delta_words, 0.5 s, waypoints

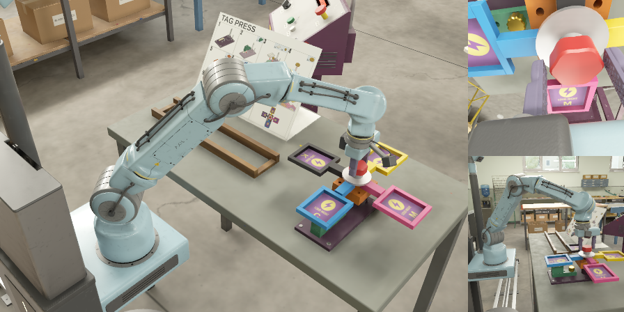R 299 809 967, 1 100 -1, 63 0 78, 52. Base. Camera 952, 0 62 79, 100 0 0

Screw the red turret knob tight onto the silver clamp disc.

R right 9 down 1 near 3 ccw 21 B500500500
